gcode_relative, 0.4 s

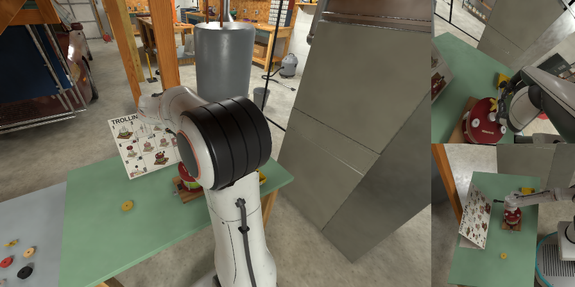R 530 -156 182, -2 -2 -100, -28 -96 2, 1, tips 24 49 155, 26 80 157, 9 63 91, -14 59 81, -31 59 73. Base. Camera 12 109 722, 64 -43 -63, -56 -83 0

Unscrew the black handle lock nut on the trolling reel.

G91 G1 X0.8 Y-1.7 Z-0.3 A0.7 B-0.2 C40.0 S0.2
M100 (ring) 0.1 1.6 -1.4
M100 (little) -0.5 0.9 -1.3
